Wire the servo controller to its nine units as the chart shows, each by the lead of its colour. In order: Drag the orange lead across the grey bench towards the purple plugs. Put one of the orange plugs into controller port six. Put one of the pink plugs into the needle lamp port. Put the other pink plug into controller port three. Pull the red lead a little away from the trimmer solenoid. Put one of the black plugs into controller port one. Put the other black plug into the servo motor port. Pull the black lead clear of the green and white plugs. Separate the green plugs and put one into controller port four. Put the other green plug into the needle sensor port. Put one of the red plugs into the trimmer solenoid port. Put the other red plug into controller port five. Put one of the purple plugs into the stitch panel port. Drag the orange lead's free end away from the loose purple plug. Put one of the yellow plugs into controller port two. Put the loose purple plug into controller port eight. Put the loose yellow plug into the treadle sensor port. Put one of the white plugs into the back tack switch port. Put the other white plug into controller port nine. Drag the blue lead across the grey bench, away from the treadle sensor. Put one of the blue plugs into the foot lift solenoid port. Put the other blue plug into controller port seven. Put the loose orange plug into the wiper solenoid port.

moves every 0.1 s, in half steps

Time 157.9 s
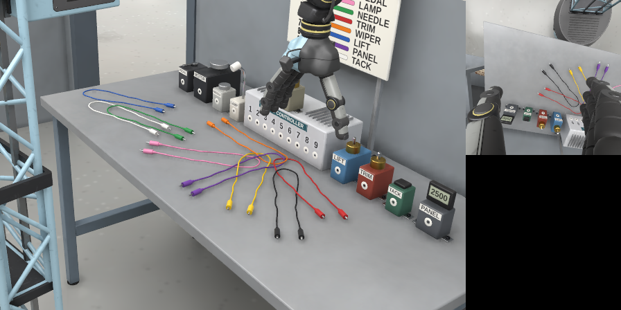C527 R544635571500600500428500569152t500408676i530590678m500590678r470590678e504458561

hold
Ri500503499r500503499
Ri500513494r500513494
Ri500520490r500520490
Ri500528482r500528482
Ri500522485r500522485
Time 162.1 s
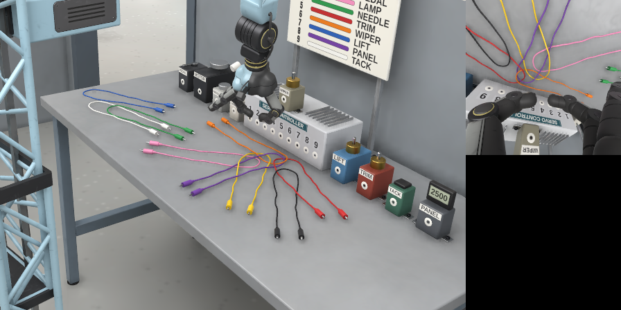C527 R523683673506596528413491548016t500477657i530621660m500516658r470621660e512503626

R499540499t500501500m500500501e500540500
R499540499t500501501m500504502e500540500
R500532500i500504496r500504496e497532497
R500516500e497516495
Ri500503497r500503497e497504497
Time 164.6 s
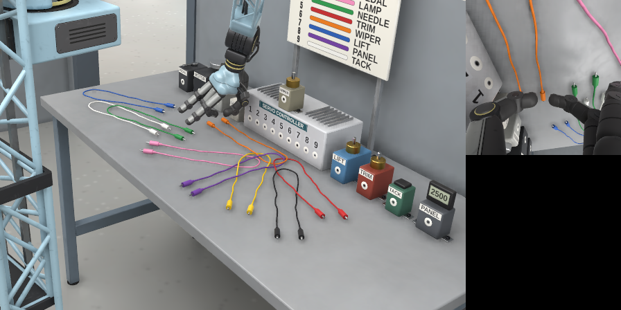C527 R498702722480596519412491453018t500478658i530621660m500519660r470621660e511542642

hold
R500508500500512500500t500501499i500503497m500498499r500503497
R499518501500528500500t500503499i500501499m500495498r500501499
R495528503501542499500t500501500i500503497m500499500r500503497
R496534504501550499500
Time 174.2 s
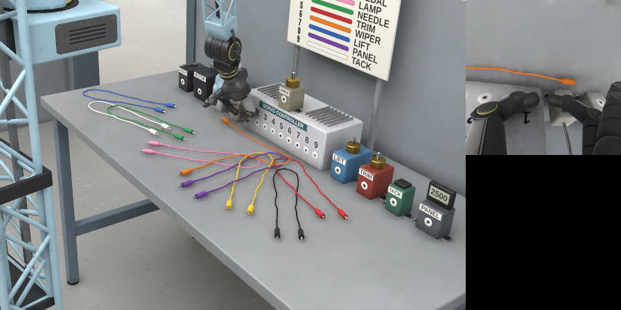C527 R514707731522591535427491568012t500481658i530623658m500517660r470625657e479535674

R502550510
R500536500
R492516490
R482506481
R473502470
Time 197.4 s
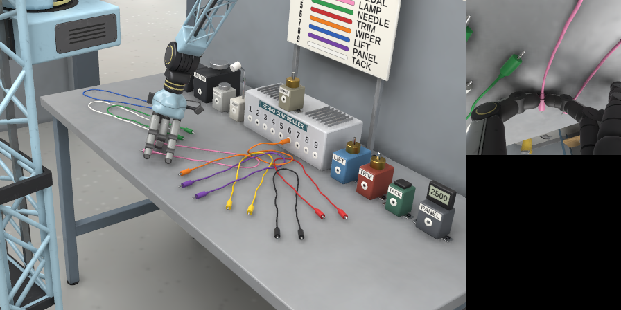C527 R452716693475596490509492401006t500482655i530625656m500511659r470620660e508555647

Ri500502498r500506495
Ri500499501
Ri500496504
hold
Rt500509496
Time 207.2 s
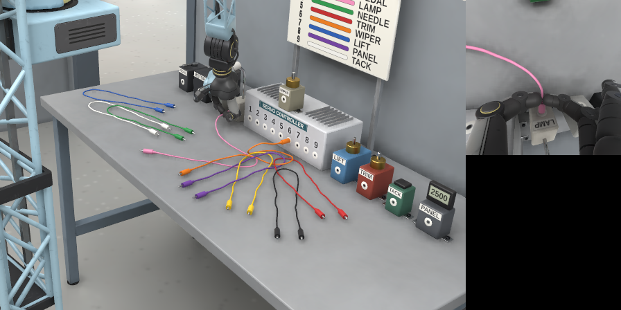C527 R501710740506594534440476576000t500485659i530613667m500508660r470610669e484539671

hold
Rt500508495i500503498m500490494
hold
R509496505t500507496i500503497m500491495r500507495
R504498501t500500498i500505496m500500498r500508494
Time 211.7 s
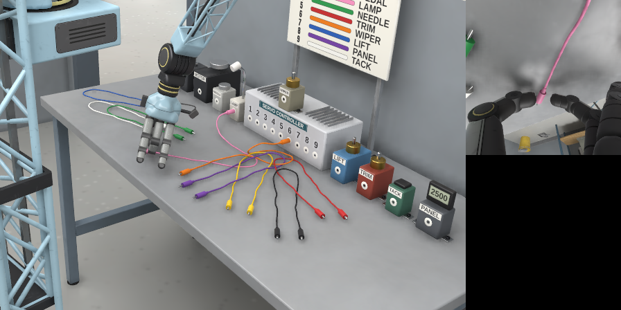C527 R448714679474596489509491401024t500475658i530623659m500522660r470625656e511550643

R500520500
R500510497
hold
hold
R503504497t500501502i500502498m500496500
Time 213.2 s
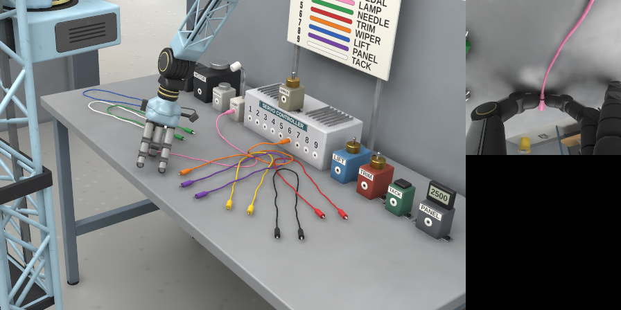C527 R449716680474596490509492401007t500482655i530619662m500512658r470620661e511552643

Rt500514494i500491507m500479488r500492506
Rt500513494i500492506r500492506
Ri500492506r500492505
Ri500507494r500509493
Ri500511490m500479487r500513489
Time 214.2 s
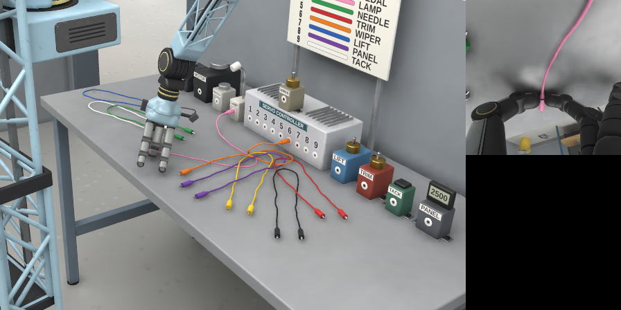C527 R449716679474596490509492401006t500482656i530625657m500511659r470625656e511552643

hold
hold
hold
R500488497
R501466499497502500500
R510438504497514500500i500499501r500500501e513452474
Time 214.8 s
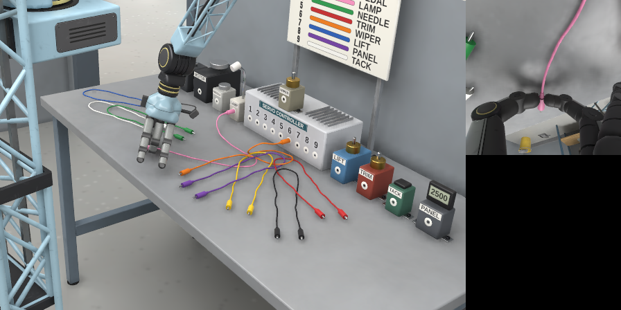C527 R449711679474596489507491401006t500482657i530625657m500511659r470626655e511549643

R522422506499528499500
R540434509499548499500
R552458514496564499500
R559480515494572500500
R560488517494572500500
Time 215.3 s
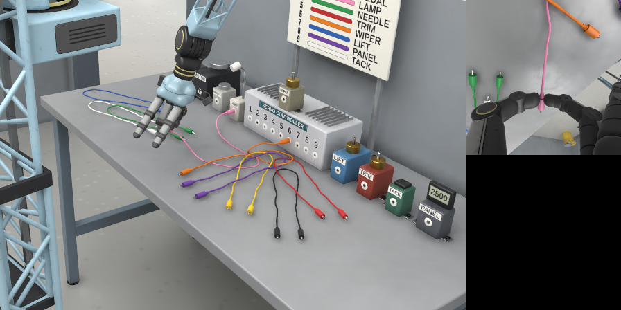C527 R461699683473596500458488410006t500482657i530624658m500511659r470626656e514534634

R559494515496572502500
R559496515497572500500
R559498515497572500500
R558498517496572502500
R558500517497572503500
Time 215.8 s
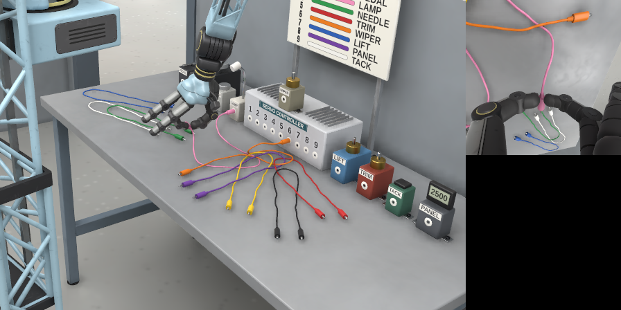C527 R476698687475596513411483457006t500482657i530624658m500511659r470626656e514528632

R559502515497572503500
R560502517499572501500
R562502518499572501500
R562502518497572503500
R562504518499570504500
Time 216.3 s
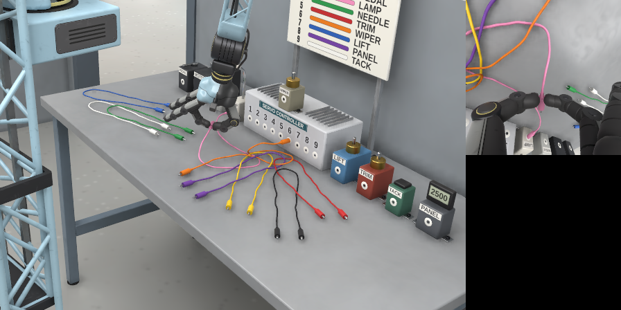C527 R492699692485596524404479521006t500482657i530624658m500511659r470626656e511524636

R565504521500570503500
R566506522500570503500
R568508526501568501500
R572514530501562501500
R570520536501544501500
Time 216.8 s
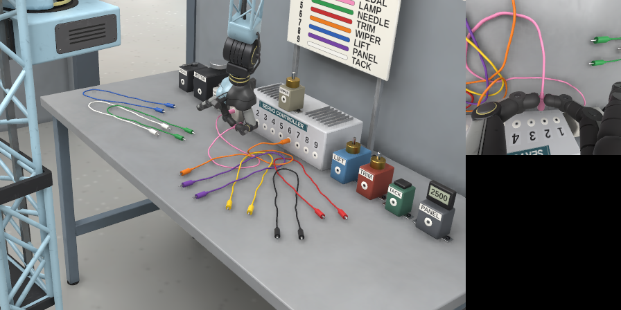C527 R511702699498595530434476572006t500482657i530624658m500511659r470626656e507525642

R566524538501526501500
R550522531501512499500
R532516521
R513506512
hold
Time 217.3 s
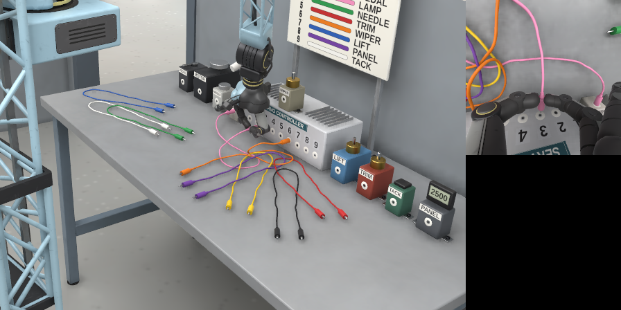C527 R521706705501595530440476577006t500482657i530624658m500511659r470626656e509533642

R499500499
hold
hold
hold
R506506505500498500500
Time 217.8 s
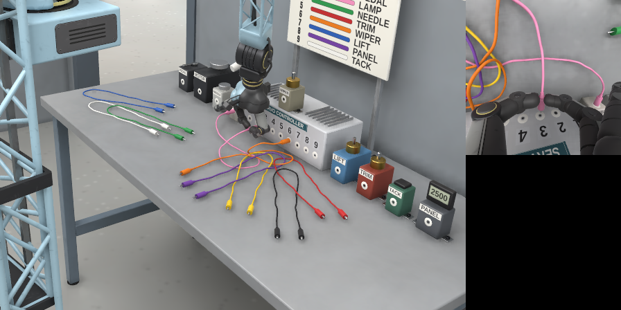C527 R521706705501595530440476576006t500482657i530624658m500511659r470626656e509533642

R512510511
R515510511501498501500
R515502511
R509498505
R503498506
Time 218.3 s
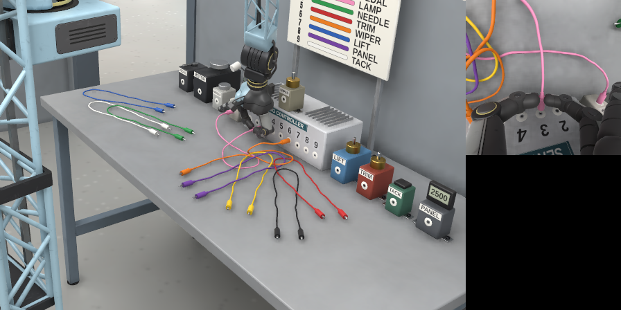C527 R524707708500595531439475575006t500482657i530624658m500511659r470626656e511536640

hold
hold
R501500499
hold
hold
R503502503
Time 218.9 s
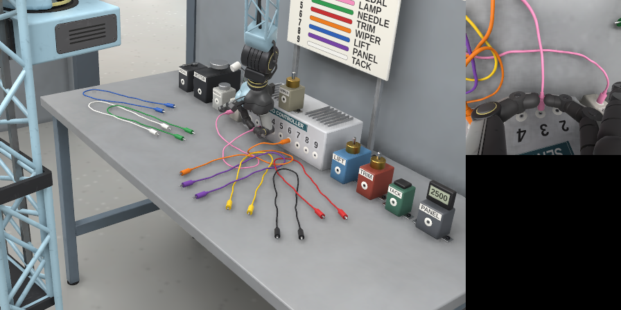C527 R524707708500595531439475575006t500482657i530624658m500511659r470626656e511536640

R504502504
R504502504
R504502504
R506502505
R507500507
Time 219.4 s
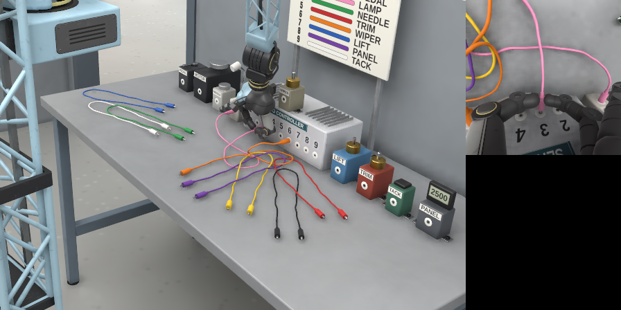C527 R525708709500595531439475575006t500482657i530624658m500511659r470626656e512538640

R513498509501496499500
R516498512501492499500
R516496515501492499500
R516496515503494497500
R515496516
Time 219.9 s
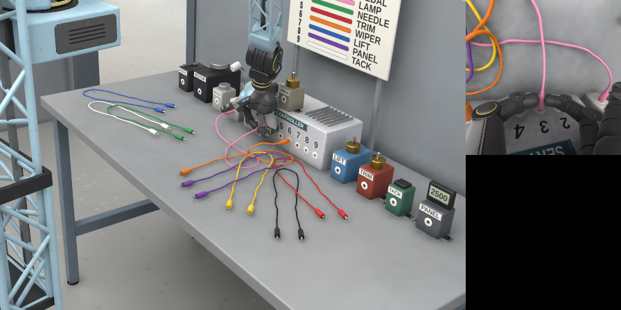C527 R527708710499595531435476572006t500481657i530624658m500510659r470626656e513540638

R512498514501498499500
hold
hold
R506500505t500509495m500484490
R500500500t500503498m500494497
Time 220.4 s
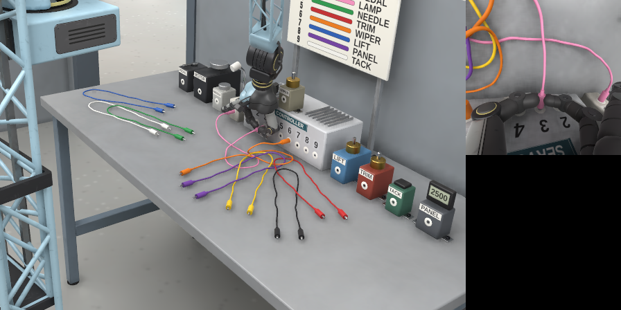C527 R527708711499595532435476572006t500481657i530624658m500510659r470626656e513540638

R499500499t500499500m500500501
R494502497500500500500m500501500
R487502488504508496500t500499500
R478502480508516491500t500499500m500501500
R481498483505514491500t500497500m500502499
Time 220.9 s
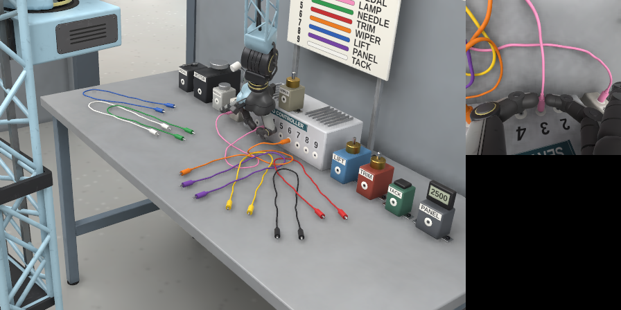C527 R525708709504594535438475575009t500480657i530624658m500512660r470626656e510536642

Rt500498500
Rt500500501m500504500
R503502497500500500500t500502501i500500499r500499501
Rt500503501i500501499m500499501
R500502500t500506500i500501499m500496501
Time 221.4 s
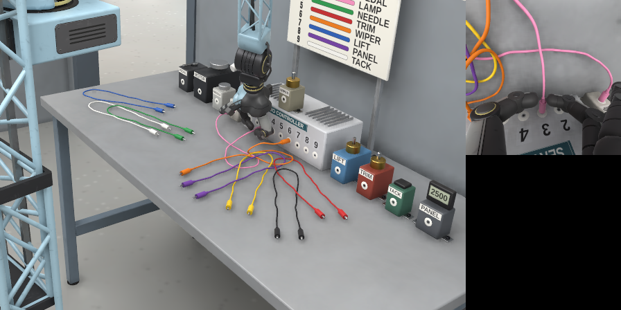C527 R524708707507593535440476576012t500480658i530624658m500516659r470625656e507535645

R503504500t500506500
R504504501t500505500m500495500
R503500503t500504500m500495500
R503498503t500504500m500501500
R506496503t500502498i500499501m500495497
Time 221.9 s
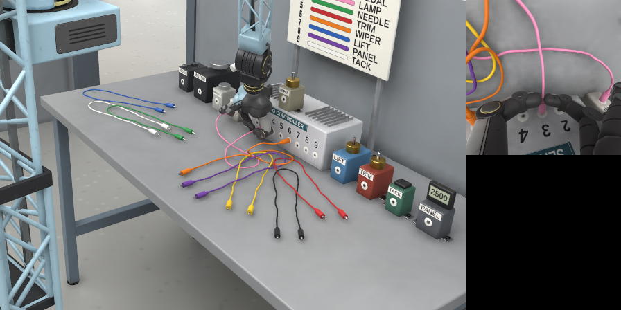C527 R524708708507593535440476576002t500486658i530625657m500511661r470625657e507535645

R509496505t500508494i500494505m500485491r500496503
R512496508t500513491i500493506m500476485r500492506
R513498509t500515490i500493506m500475483r500492507
R515498511i500492506m500476484r500492506
R515496511i500492506r500492506
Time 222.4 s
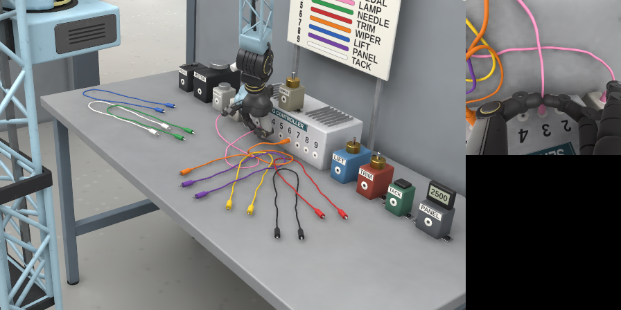C527 R525709708506594535440476576000t500486658i530617664m500508658r470617663e508536645

Rt500515490i500492506r500492506
Ri500492505r500492505
Ri500492505r500492505
hold
R512492511i500493504r500493504
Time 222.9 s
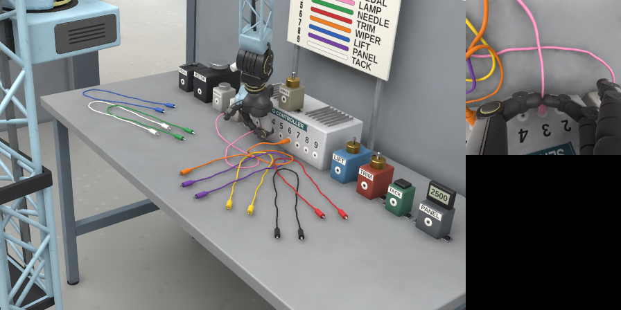C527 R525709708506594535440476576000t500486658i530605671m500508658r470605672e508536645

R513490512
hold
Rt500516490i500496502r500496502
hold
R510494509
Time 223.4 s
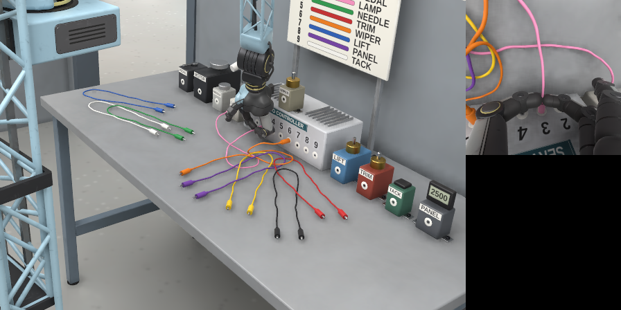C527 R525708709506594535439476576000t500486658i530599675m500508659r470601674e508536645

hold
hold
R506498505i500499500r500498501
R501500501t500510493i500506497m500485491r500503498
R500500500t500500498i500516490m500499498r500515490
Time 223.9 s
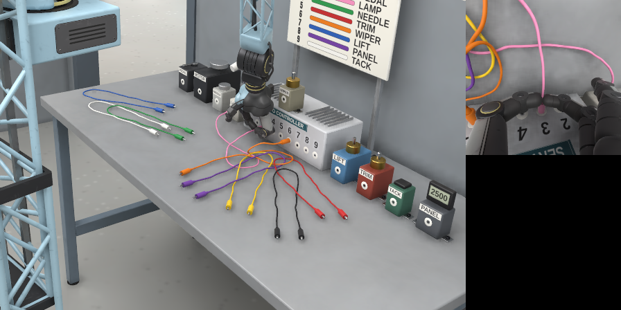C527 R525708709507593535439476575000t500486658i530600674m500508659r470602673e508536645

R499496499t500493500i500516490m500510501r500514491
R493480496t500492501i500516489m500512502
R484462488t500492501i500514489m500512502r500515488
R467440473t500496500i500511491m500506501r500511491
R455428457500496500500i500507494m500501500
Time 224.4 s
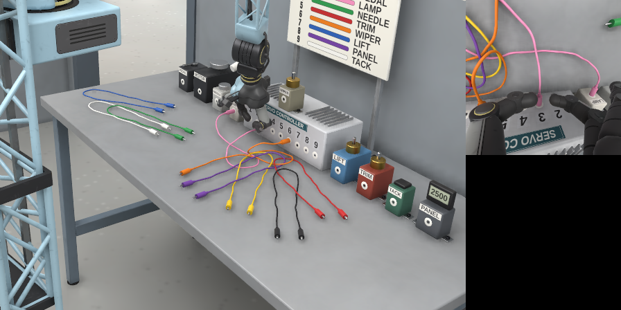C527 R521699705507593535440476576020t500478658i530622658m500521660r470623658e506527645

R475440429499482499500
R505466408496468499500
R529488399496464499500t500501500
R535496408496464499500
R534500417496464499500
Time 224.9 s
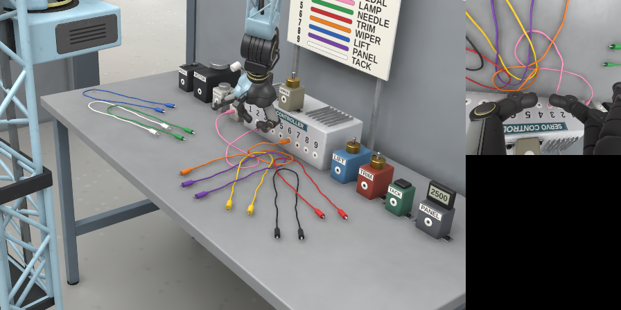C527 R523692683500594534420480557018t500478658i530624657m500520660r470625657e514517625

R537500420497464500500
R540502417499466499500e556534351
R542502417499466499500e545536355
R538504422499466499500
R538504424499466499500
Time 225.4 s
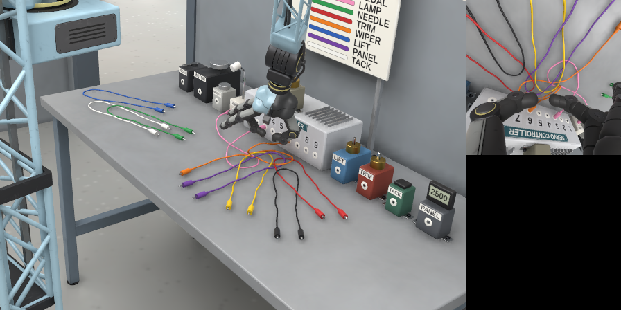C527 R533692662492595531406483529018t500479658i530624657m500520660r470625657e527525589

R541504419500464497500
R546504413500462497500
R547506405500460497500
R551508401500458497500
R554508395500454494500
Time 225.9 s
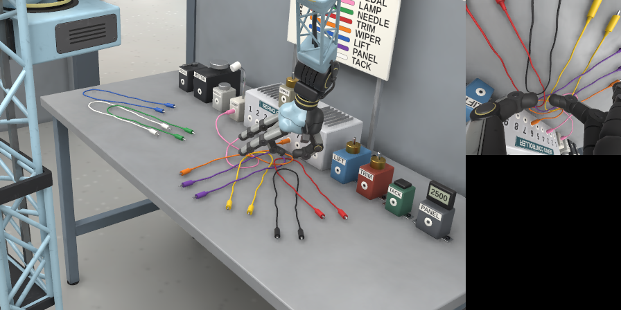C527 R546693638485595526401486493018t500479658i530624657m500520660r470625657e529538554

R555510394500452494500
R554514398501454496500
R548522411501460496500
R536528430501470496500
R519530461500482497500
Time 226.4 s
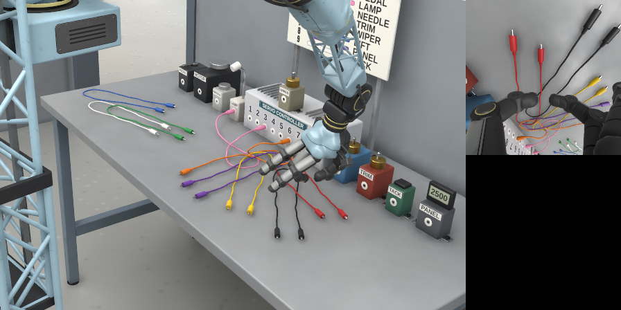C527 R558699615481596521409491459018t500479658i530624657m500520660r470625657e525550534

R508530485
R501518499
hold
R500500500500500500500
hold
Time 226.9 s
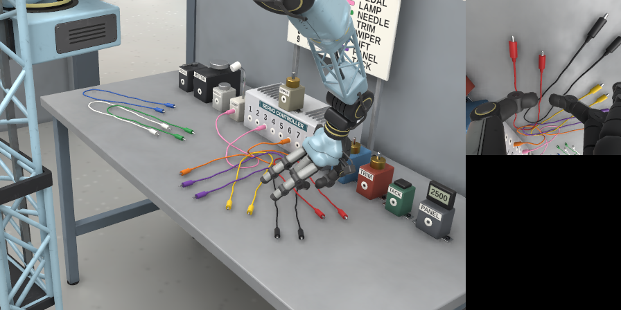C527 R558702614480596521410491457018t500479658i530624657m500520660r470625657e525554533

hold
R499516504
R497534506t500502499i500498502m500496498r500498502
R496552504499500499500t500501500i500501500m500499500r500500501e503542511
R499558501t500501499i500499501m500497499r500499501
